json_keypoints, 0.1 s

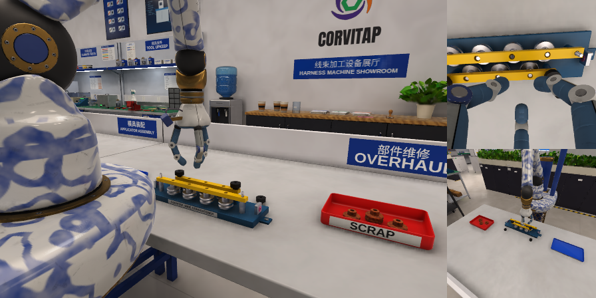R 441 52 927, 0 0 -100, 55 83 0, 36, tips 0 -26 146, 23 13 146, -23 13 147. Base. Camera -94 -361 1111, 84 50 -22, 52 -86 0
{"arm": {"points": [440.7, 52.0, 1047.0, 425.2, 28.5, 927.0, 456.4, 75.5, 927.0], "thumb": [0.0, -26.0, 146.4], "index": [22.9, 12.8, 146.4], "middle": [-22.7, 13.2, 146.6]}, "base": [0.0, 0.0, 0.000]}

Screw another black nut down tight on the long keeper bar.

{"arm": {"points": [468.9, 86.5, 1046.0, 466.0, 58.7, 926.0, 471.8, 114.3, 926.0], "thumb": [0.0, -26.6, 146.6], "index": [22.8, 13.2, 146.4], "middle": [-22.9, 13.1, 146.8]}}
